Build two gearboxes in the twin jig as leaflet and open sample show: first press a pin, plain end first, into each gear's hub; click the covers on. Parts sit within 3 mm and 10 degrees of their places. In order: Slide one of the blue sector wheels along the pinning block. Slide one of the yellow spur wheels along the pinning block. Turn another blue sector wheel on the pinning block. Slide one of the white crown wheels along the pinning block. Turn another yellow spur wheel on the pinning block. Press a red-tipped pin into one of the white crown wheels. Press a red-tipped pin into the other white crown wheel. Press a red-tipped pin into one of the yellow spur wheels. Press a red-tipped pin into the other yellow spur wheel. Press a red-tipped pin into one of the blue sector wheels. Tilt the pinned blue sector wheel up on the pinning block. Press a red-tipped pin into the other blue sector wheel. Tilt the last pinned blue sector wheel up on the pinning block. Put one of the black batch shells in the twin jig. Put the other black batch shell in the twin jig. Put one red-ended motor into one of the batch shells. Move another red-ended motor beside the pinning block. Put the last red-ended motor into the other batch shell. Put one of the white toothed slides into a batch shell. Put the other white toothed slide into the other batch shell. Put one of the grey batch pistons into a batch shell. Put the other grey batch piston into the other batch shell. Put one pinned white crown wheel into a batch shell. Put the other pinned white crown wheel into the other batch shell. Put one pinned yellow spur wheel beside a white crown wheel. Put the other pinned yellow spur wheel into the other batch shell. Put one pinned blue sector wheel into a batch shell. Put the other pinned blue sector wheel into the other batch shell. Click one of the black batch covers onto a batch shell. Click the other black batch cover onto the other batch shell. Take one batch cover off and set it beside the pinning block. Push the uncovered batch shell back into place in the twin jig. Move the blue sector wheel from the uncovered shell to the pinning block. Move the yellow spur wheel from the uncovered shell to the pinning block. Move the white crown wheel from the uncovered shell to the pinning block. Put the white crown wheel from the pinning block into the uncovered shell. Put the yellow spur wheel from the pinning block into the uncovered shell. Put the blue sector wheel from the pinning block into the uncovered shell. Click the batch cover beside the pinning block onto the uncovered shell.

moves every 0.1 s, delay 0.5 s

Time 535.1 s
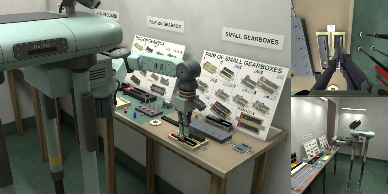C522 R538642514500600500424500435002e473589576

R522492515491469495500e488508502
R525496516490467495500
R526499516489467496500
R527500517488466497500
R528500517488466499500
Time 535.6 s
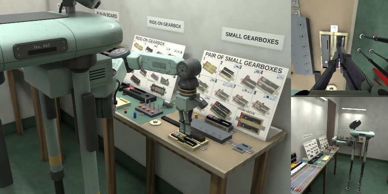C522 R541640516503600496436499423002e471589577

R527500517487467500500
R527501516486467500500
R526502517485467501500
R525506516484467502500
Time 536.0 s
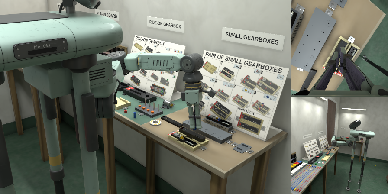C522 R552639523513598484479487403002e467594578

R522512514484469503500
R515518509486475503500e496522500
R507519504490482502500
R502513501495490501500
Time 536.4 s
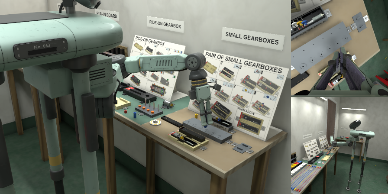C522 R563640530522594473525468409002e466598578

R500505500499497501510
R500500500500500500503
R500499500
R499496501
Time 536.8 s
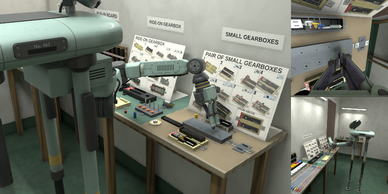C522 R570646534530588464557453432002e464605578

R497492503
R496488505
R495486506
R496490504
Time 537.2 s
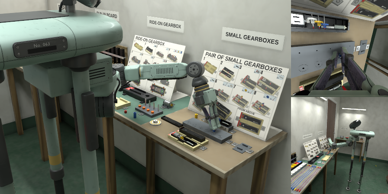C522 R570647534531588463559452435008e464606578

hold
R500499500
hold
hold
